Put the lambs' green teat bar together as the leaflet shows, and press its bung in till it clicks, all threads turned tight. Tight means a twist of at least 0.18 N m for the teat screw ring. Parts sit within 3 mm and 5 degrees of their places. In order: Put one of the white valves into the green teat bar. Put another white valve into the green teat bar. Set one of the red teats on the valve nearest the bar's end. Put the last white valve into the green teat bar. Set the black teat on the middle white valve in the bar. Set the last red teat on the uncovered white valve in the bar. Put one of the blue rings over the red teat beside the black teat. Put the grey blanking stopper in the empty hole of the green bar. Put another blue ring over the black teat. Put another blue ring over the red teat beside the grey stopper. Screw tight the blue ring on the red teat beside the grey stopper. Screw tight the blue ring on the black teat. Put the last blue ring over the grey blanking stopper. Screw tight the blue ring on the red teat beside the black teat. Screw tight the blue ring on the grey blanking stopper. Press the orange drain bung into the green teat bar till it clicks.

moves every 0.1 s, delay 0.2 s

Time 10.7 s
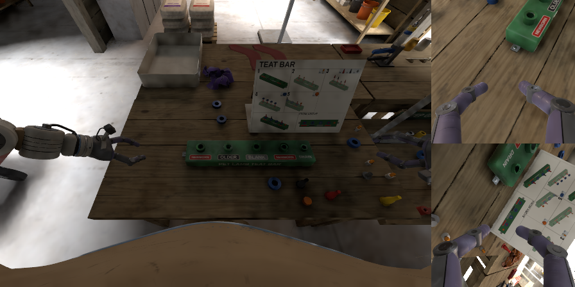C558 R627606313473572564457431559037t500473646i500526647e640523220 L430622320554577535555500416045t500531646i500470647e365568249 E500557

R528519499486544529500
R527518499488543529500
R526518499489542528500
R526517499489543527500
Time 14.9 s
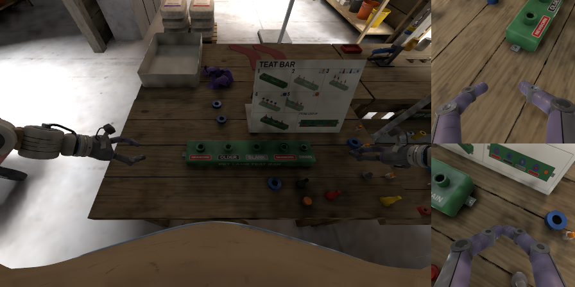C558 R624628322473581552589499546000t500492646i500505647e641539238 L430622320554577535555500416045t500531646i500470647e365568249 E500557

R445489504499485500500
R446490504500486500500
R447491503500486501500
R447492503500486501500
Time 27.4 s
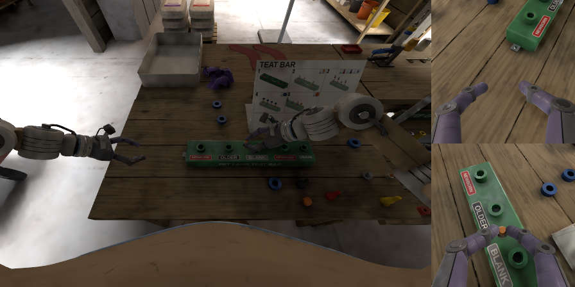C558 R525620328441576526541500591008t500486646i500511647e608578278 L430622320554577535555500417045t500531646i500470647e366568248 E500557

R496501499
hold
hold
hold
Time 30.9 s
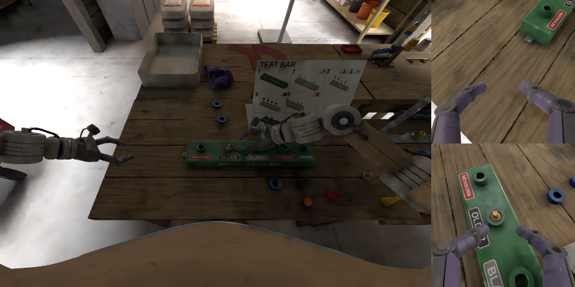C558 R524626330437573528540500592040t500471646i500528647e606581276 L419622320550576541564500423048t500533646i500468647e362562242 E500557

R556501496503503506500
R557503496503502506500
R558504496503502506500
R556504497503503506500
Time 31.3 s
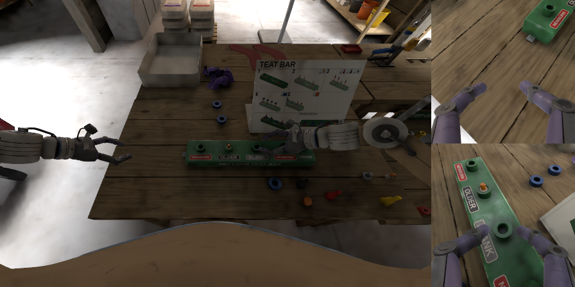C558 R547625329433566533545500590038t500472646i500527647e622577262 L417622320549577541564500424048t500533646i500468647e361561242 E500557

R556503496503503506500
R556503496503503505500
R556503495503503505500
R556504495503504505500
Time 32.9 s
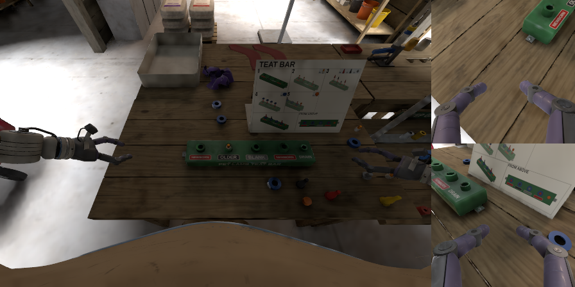C558 R635631319443548567576500565038t500472646i500527647e636563241 L417622320549577541564500424048t500533646i500468647e361561242 E500557

R523496486496518497500
R522496485496519497500
R519495485495519498500
R517495485495519498500
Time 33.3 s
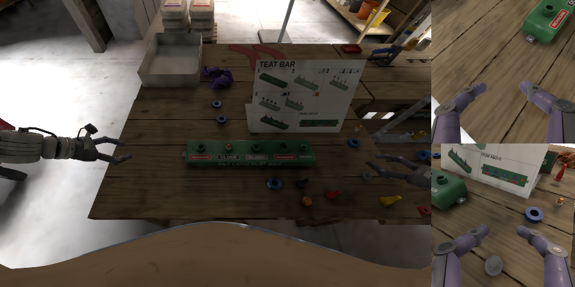C558 R646630314462553576590500544038t500472646i500527647e636563227 L417622320549577541564500424048t500533646i500468647e361561242 E500557

R514494486495518498500
R513494486494519498500
R512494487494518499500
R510495488494518499500
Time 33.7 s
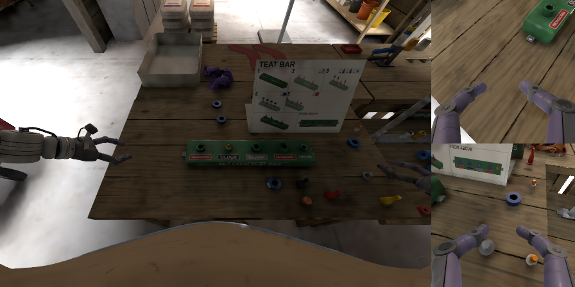C558 R653629308484560578598500519038t500472646i500527647e632566214 L417622320549577541564500424048t500533646i500468647e361561242 E500557

R509495488493518500500
R508495488493518500500
R511496488494518500500e491510494
R514499490495517500500e492512498
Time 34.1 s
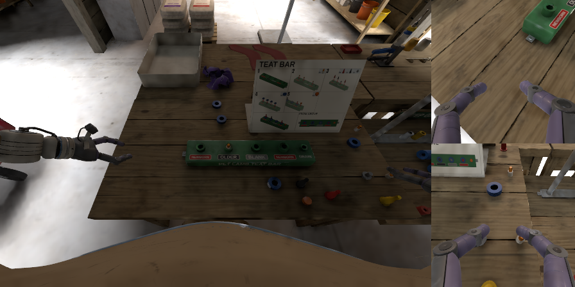C558 R658628303504568574600501494038t500472646i500527647e629568206 L417622321549577541565500424048t500533646i500468647e361561243 E500557

R517504496497512501500e499507506
R518507502499507501500
R512505503
R504502500
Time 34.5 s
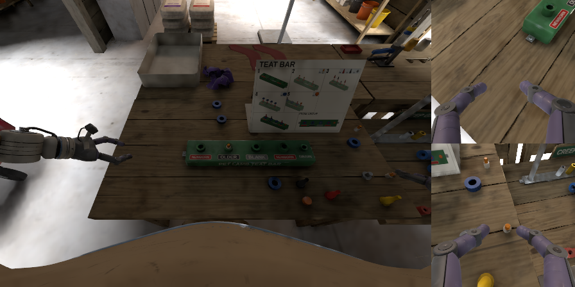C558 R665629301518572567596500474038t500472646i500527647e626571205 L417622321549577541565500424048t500533646i500468647e361561243 E500557

R500499499500500499500
hold
hold
hold
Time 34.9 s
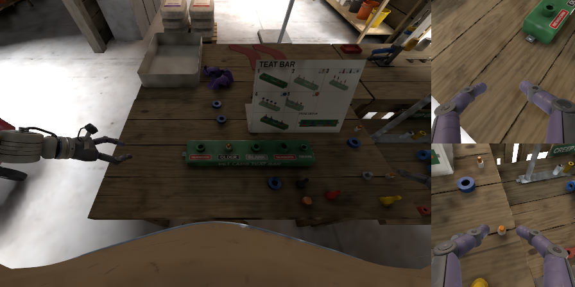C558 R667630301519572567596500472038t500472646i500527647e627571207 L417622321549577541565500424048t500533646i500468647e361561242 E500557

hold
R499498499
R498498499
hold
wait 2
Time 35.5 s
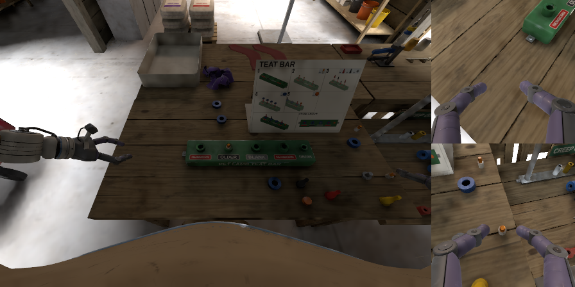C558 R666630301519572567596500472038t500472646i500527647e627571207 L417622321549577541565500424048t500533646i500468647e361561243 E500557

R501507503t500505500i500494500
R502516506
R502522508t500505500i500494500
R502522508t500505500i500494500
R502520506t500505500i500494500
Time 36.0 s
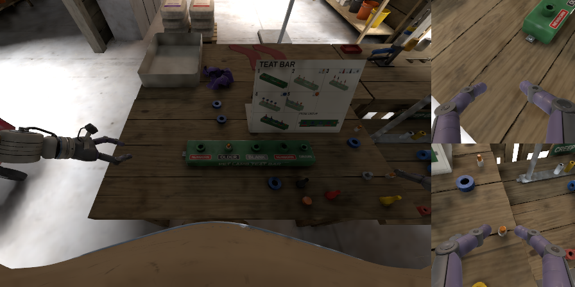C558 R667633303519572567596500472030t500476646i500523647e627573209 L417622321549577541564500424048t500533646i500468647e361561243 E500557

R501515503t500505500i500494500
R500508501t500505500i500494500
Rt500505500i500494500
R499499499t500505500i500494500
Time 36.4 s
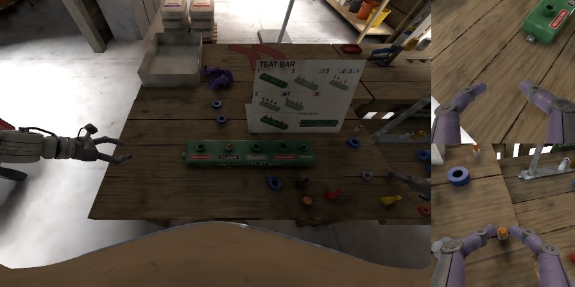C558 R668642306519572567596500472018t500482646i500516647e626576213 L417622320549577541565500424048t500533646i500468647e361561242 E500557

Rt500505500i500494500
Rt500502499i500495498
R499497499t500503498i500494496
R495487500500497500500
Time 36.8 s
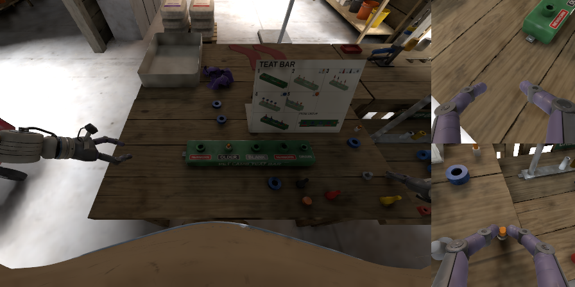C558 R668643306519572567596500472009t500487647i500512648e626577214 L417622320549577541565500424048t500533646i500468647e361561242 E500557

R488476503500494500500i500495498
R473472508500490500500e507487494
R459474513500487500500e506489496
R451479515500486500500e503494499
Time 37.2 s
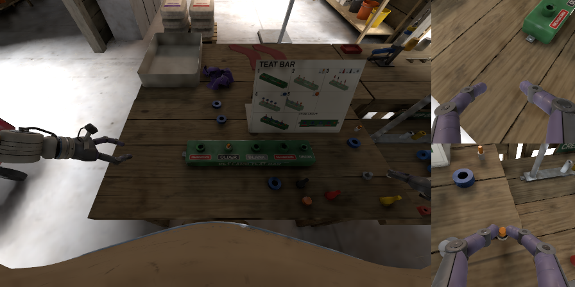C558 R665638306517572567597500476008t500486646i500511646e627575212 L417622320549577541565500424048t500533646i500468647e361561242 E500557

R448483516500487500500e502498503
R446485516500487501500e502499506
R447486516500488501500e503500509
R447486516501487501500e505499512
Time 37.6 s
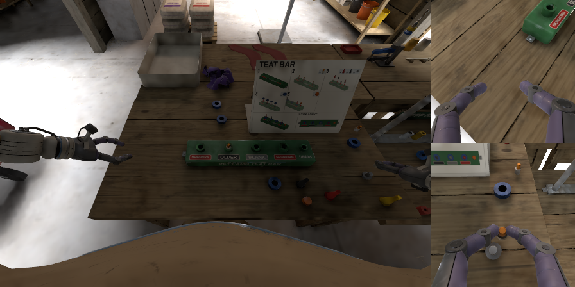C558 R647630313505572569600499494008t500486646i500511647e628572212 L417622321549577541565500424048t500533646i500468647e361561242 E500557

R447487516501487501500
R447486516500488500500
R447486516500488500500
R447486515500488501500
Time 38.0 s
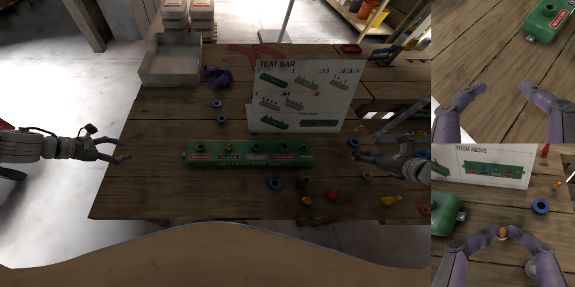C558 R625625319493572569599500511008t500486646i500511647e630572216 L417622320549577541565500424048t500533646i500468647e361561242 E500557

R446487514500487501500
R446489512500487501500
R446491510500487501500
R444491509500487501500
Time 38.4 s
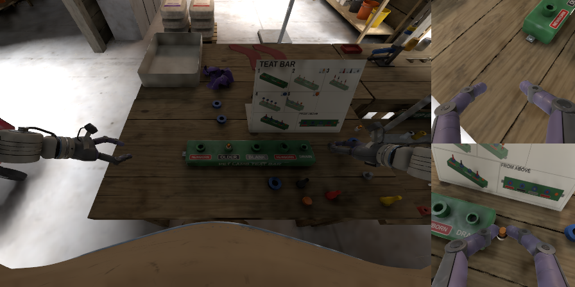C558 R603620326482572567596500527008t500486646i500511647e632571227 L417622320549577541565500424048t500533646i500468647e361561242 E500557

R444493507500488501500
R444494505500487501500
R443495504500487500500
R444497502500487500500
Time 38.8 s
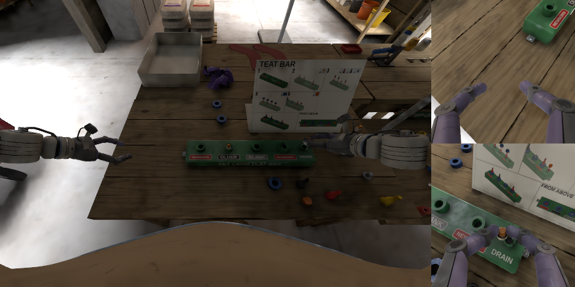C558 R580617330470572562590500543008t500486646i500511647e630575240 L417622320549577541565500424048t500533646i500468647e361561242 E500557

R443498500500488501500
R444500498500488501500
R443501497500488500500
R443502496500487500500
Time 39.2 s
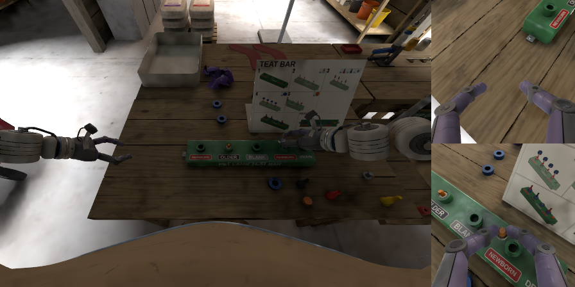C558 R557616331460572556581500558008t500486646i500511647e621582255 L417622320549577541565500424048t500533646i500468647e361561242 E500557

R444502495500488501500
R445502495500488501500
R444502495500488500500
R445502495500488500500
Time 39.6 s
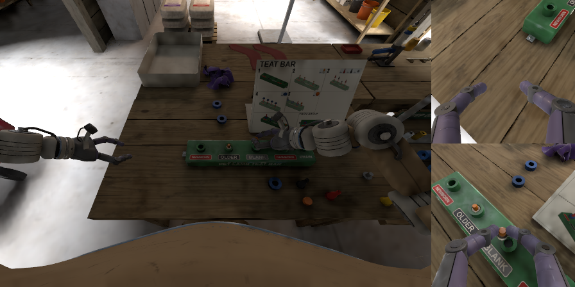C558 R533617329451572549570500571008t500486646i500511647e608588266 L418622320549577541565500424048t500533646i500468647e361561242 E500557

R444502495500488500500
R447503496500488501500
R450504497500488501500
R460506499500492501500
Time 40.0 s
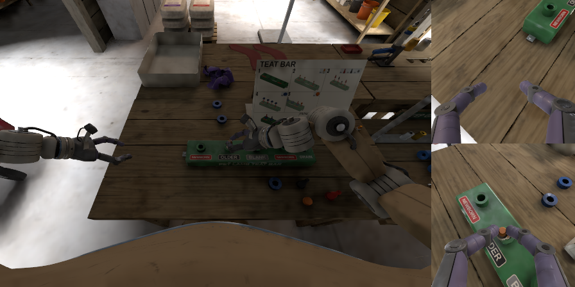C558 R510619328443572539557500582008t500486646i500511647e592590275 L418622320549577541565500424048t500533646i500468647e361561242 E500557

R472506501501497500500
R485505500
hold
R501499499
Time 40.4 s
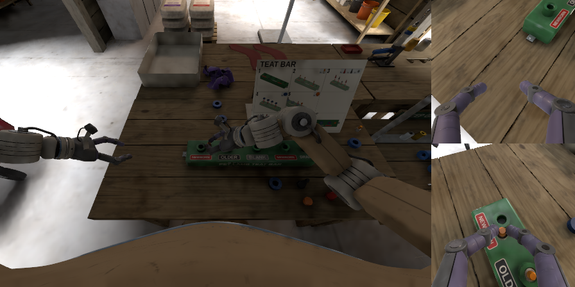C558 R493622327439572532547500588008t500486646i500511647e579591279 L418622320549577541565500424048t500533646i500468647e361561242 E500557

hold
hold
hold
hold
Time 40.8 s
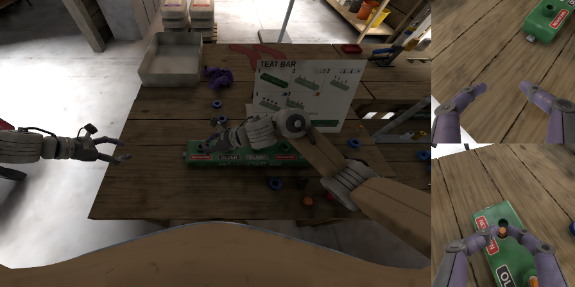C558 R491622328439572533547500588008t500486646i500511647e578591279 L418622320549577541564500424048t500533646i500468647e361561242 E500557

R502498498
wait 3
R494501503
R487503507
R486503508
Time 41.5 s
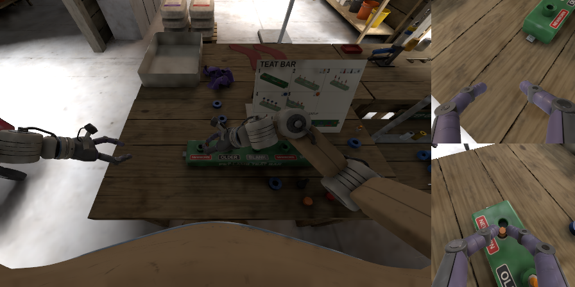C558 R491622327439572533547500588008t500486646i500511647e578591279 L418622320549577541564500424048t500533646i500468647e361561242 E500557

R490503506
R495504503
R498504500
R500505499
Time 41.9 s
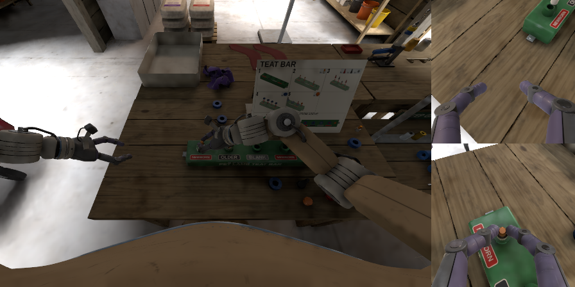C558 R486624330439572533547500588008t500486646i500511647e574591280 L418622320549577541565500424048t500533646i500468647e361561242 E500557

R501506499
R501507499
R501507499
R501507499
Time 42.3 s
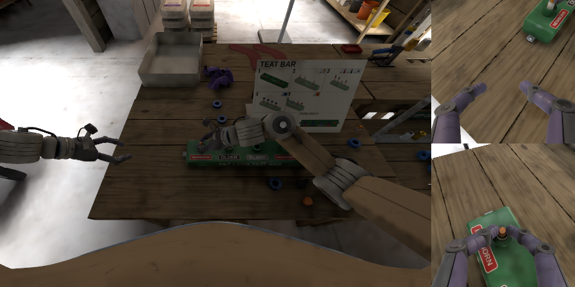C558 R485627331439572533547500588008t500486646i500511647e574592279 L418622320549577541564500424048t500533646i500468647e361561242 E500557

R501505499
hold
hold
R501500498500501500500t500502499i500497499
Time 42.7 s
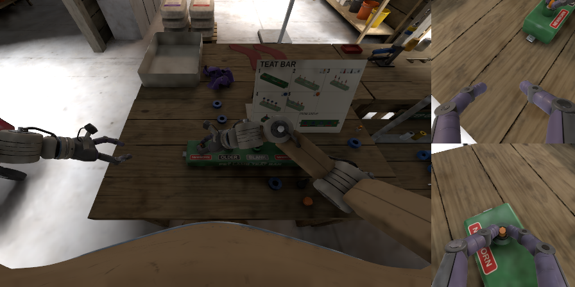C558 R485630331439572533547500588008t500486646i500511647e574593278 L418622320549577541564500424048t500533646i500468647e361561242 E500557

R501499498500502500500t500501500i500499500
Rt500499500i500501500
R503498498t500497500i500503500
R510491496500501500500t500495500i500505500
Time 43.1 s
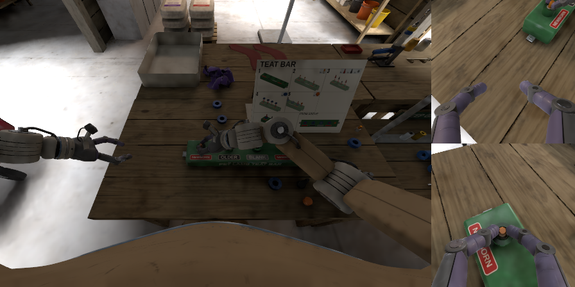C558 R485630331439572534548500588009t500486646i500512647e574593277 L418622320549577541564500424048t500533646i500468647e361561242 E500557

R519483494500502500500t500485500i500516500
R532478494499503500500t500489500i500514500
R543478495499503499500i500509500
R551482498499504499500
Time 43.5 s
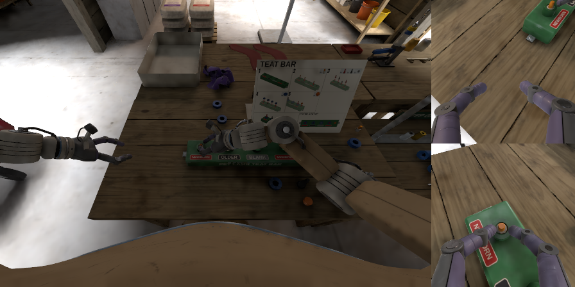C558 R489627330440572535550500587022t500479646i500518647e577593277 L418622320549577541564500424048t500533646i500468647e361561242 E500557

R554486500499504499500e539488499
R555489500499504499500e546482499
R554490501499504499500e547479496
R555490501499504499500e549476493
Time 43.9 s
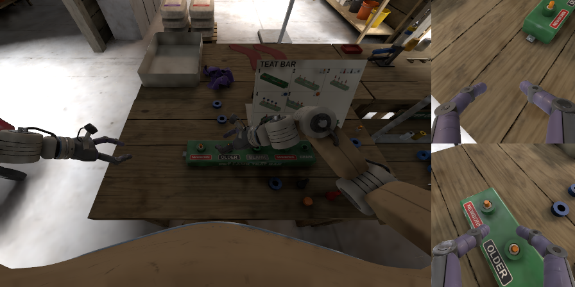C558 R508620329443573537555500584038t500472646i500527647e589591276 L418622320549577541564500424048t500533646i500468647e361561242 E500557

R555490501499503499500e546476489
R554491501499503499500
R553491501499504500500
R554490501500504499500
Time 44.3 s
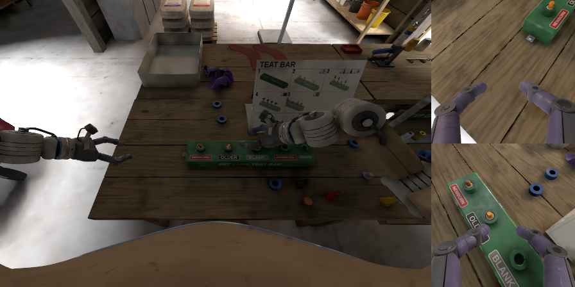C558 R530617330446574540559500581038t500472646i500527647e609582273 L418622320549577541564500424048t500533646i500468647e361561242 E500557

R554490501500504499500
R554491501499504499500
R553491501499504499500
R552491502499503499500
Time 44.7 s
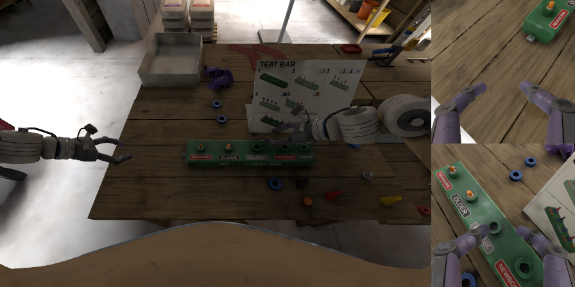C558 R551613331449575542563500577038t500472646i500527647e622574264 L418622320549577541564500424048t500533646i500468647e361561242 E500557

R553491501499503499500
R551492501500504500500
R548492501500504500500
R541493500499503499500
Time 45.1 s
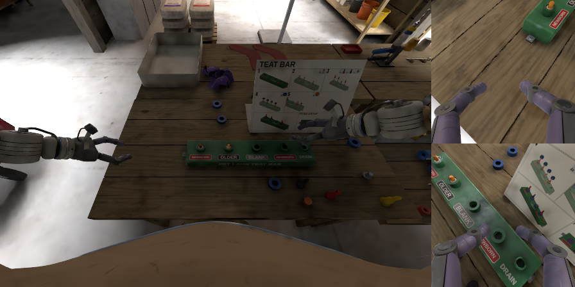C558 R573610332452576543567500574038t500472646i500527647e632565255 L417622320549577541564500424048t500533646i500468647e361561242 E500557

R533493500499502499500
R519496500
hold
hold
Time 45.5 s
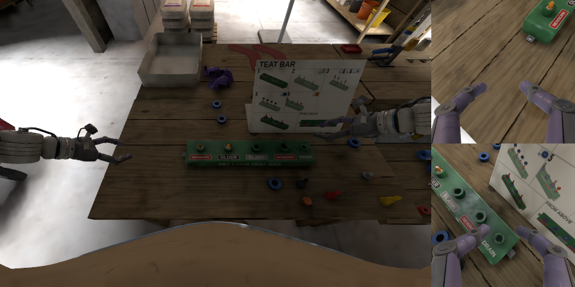C558 R590607332454577545570501571038t500472646i500527647e636558250 L417622320549577541564500424048t500533646i500468647e361561242 E500557

hold
hold
hold
R499499498
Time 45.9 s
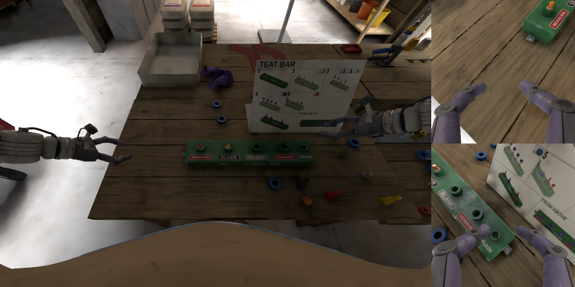C558 R592607332454577545570500571038t500472646i500527647e637557249 L417622320549577541565500424048t500533646i500468647e361561242 E500557

R498499498
hold
hold
hold
B500498501
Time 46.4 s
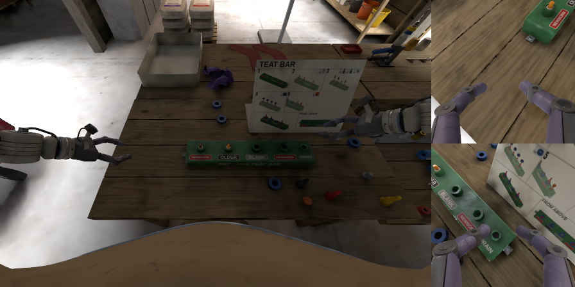C558 R591607332454577545570500571038t500472646i500527647e637557249 L417622320549577541564500424048t500533646i500468647e361561242 E500557

B499492504
R501499499 B497483509
B495474515
B494466519
B493458523
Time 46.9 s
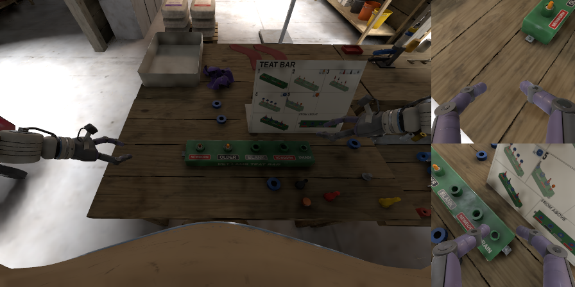C558 R592607332454577545570500571038t500472646i500527647e638557249 L418622320549577541564499424048t500533646i500468647e362561242 E500557

B492450527
B491443531
B491440533
B491437534
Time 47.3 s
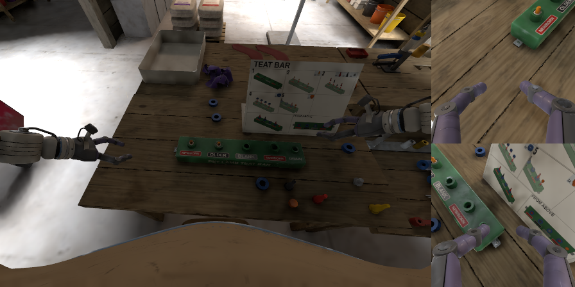C558 R592607332454577545570500571038t500472646i500527647e638557249 L418622320549577541564500424048t500533646i500468647e362561242 E500557

B490433536
B490433536
B490434536
B490437534
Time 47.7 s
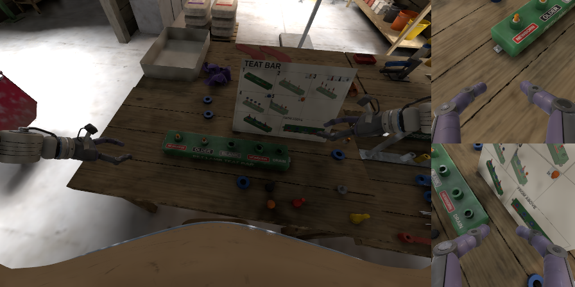C558 R591607332454577545570500571038t500472646i500527647e637557249 L418622320549577541564500424048t500533646i500468647e361561242 E500557

B491440532
B491444530
B492452526
B493458523
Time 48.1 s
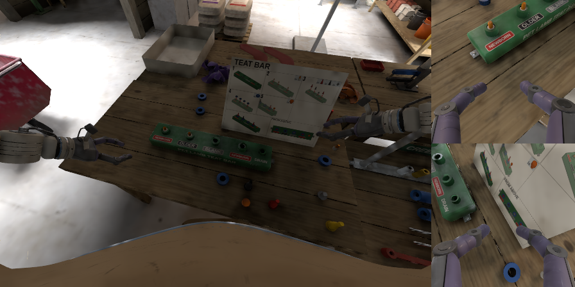C558 R591607333454577545570501571038t500472646i500527647e637557249 L417622320549577541565500424048t500533646i500468647e361561242 E500557

B495465519
B496475514
B497484509
hold
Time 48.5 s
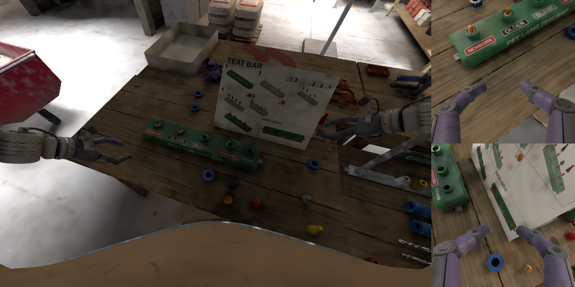C558 R591607333454577545570501571038t500472646i500527647e636557250 L417622320549577541565500424048t500533646i500468647e360561242 E500557

hold
hold
hold
hold
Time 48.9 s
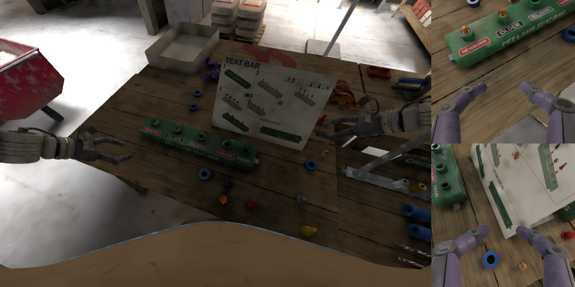C558 R591607332454577545570501571038t500472646i500527647e636557249 L417622320549577541565500424048t500533646i500468647e360561242 E500557

hold
R500504499e499507502 L500504499e501507501
R499512499e498517502 L499513499e501517501
R499521498e498526502 L499521499e502526500
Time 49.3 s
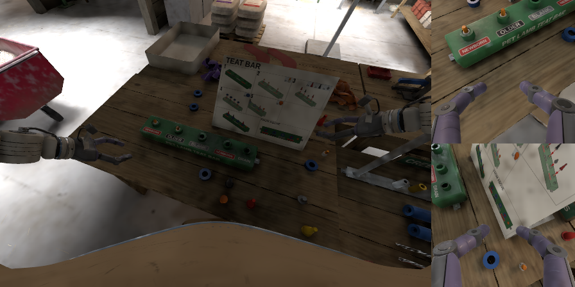C558 R591607332454577545570500571038t500472646i500527647e637557249 L417622320549577541564500424048t500533646i500468647e361561242 E500557

R500525498e498529501 L500525499e502530500
R500526499e498528501 L500526498e502529500
R500523499e499526502 L500523498e502527500
R500515499e499522502 L500515499e500523501
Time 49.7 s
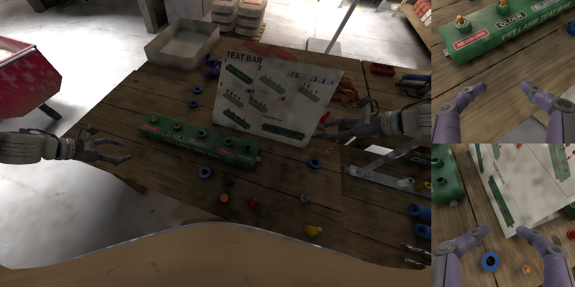C558 R591608332454577545570501571038t500472646i500527647e636559249 L417623320549577541564500424048t500533646i500468647e361563241 E500557

R500506498e500514502 L500507499e500514502
R500500499 Le500505501
hold
hold
